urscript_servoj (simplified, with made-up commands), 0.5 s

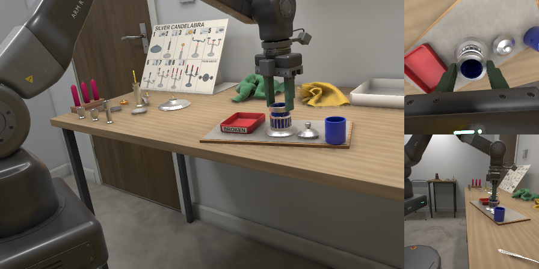R joints -2 52 65 0 63 3, 671 -39 84, 0 0 -100, 0 -100 0, 51. Torso joints 430. Camera 43 -662 335, 50 80 -33, 81 -57 -12
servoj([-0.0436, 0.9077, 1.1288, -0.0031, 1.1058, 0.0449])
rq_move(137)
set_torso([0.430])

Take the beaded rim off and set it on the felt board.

servoj([-0.0409, 0.8969, 1.0653, -0.0030, 1.1798, 0.0420])
rq_move(148)
